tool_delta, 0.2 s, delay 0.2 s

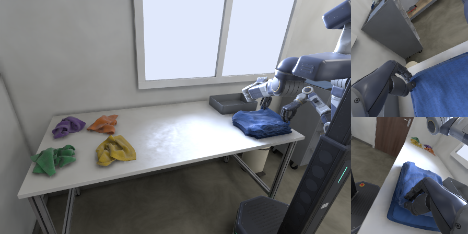R 799 606 1180, -9 98 -20, -99 -11 -13, 2, tips 14 34 125, 22 50 126, 4 52 128, -13 49 123, -28 49 110. L 727 604 1388, -11 99 -6, -85 -13 -51, 0, tips 21 -41 123, 21 -58 126, 9 -54 127, -13 -48 122, -28 -50 110. Base. Camera 1491, 2 46 89, 100 -4 0

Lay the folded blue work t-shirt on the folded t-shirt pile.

R500497502502501500498t508545475i495473485m501482490r501498499l500500500 L500498502500500500501t501461477i498525488m496515492r500500500l500499500 B500500500
